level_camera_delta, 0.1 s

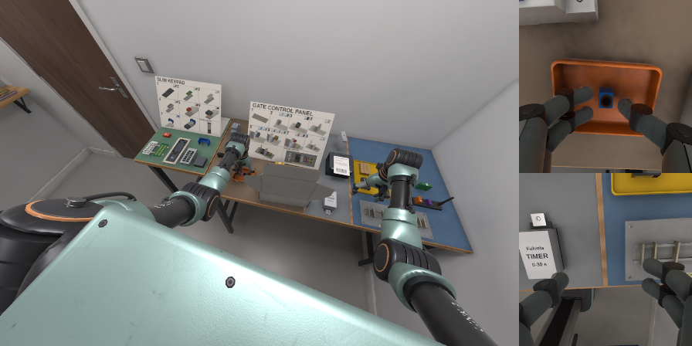R 452 665 337, 0 100 0, 97 0 -24, 75, tips 0 -47 145, 12 45 146, -12 46 146. L -82 756 512, 0 100 0, 97 0 -24, 24, tips 0 21 145, 12 -20 147, -12 -20 147. Base. Camera 1695, 0 83 56, 100 0 0

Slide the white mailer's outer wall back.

R500500500500500500501t500500500i500500500m500500500 L506470499499499496501t500500500i500500500m500500500 B500500500
